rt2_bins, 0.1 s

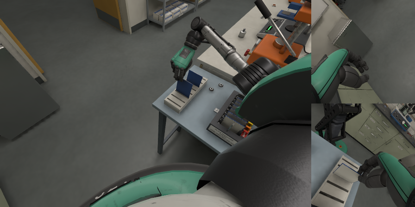R 446 -380 137, -1 1 -100, -35 94 2, 0, tips 15 42 124, 24 54 125, 6 54 125, -10 42 56, -22 42 51. L 363 429 278, 1 1 -100, -100 0 -1, 9, tips 14 -35 124, 23 -58 126, 6 -59 125, -10 -41 66, -21 -40 59. Base. Head -29 54. Camera 65 -35 631, 51 -28 -81, -48 -88 0

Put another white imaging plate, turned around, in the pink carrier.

0 129 128 147 128 128 123 255 128 128 128 128 128 128 128 128 128 128 128 128 128 128 128 128 128 128 128 128 128 233 128 128 128 128 128 128 128 128 128 128 128 128 128 128 128 128 128 128 128 128
